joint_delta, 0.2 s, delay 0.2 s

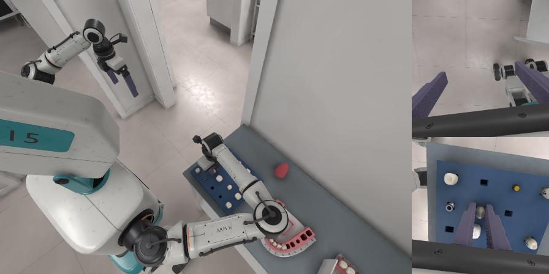R joints 92 44 -97 116 -91 84 -6, 398 -162 903, 0 1 -100, 98 -20 0, 18. L joints 124 61 -94 101 112 -113 43, 400 330 1145, 0 0 -100, 0 -100 0, 128. Torso joints 364. Base. Camera 131 -388 1786, 37 35 -86, 62 -78 -5

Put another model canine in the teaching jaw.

R517503514502522518499495 L500500500501500500500500 B500500500
